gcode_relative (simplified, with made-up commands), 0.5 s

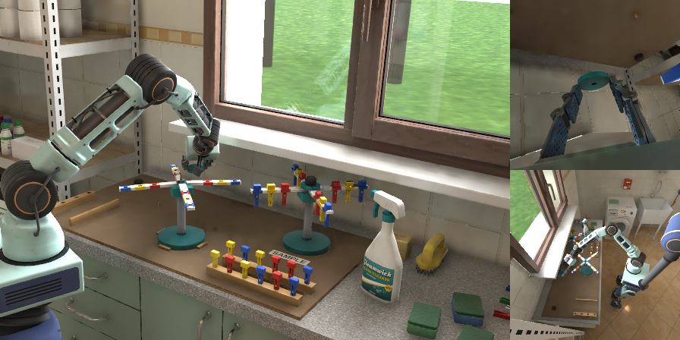R 658 312 1060, 33 72 -61, -91 42 1, 52. Base. Camera -347 -1251 1695, 59 74 -33, 79 -61 4

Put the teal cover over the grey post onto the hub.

G91 G1 X-49.5 Y-58.9 Z84.0 A-1.0 B0.2 C-0.2 S42.1
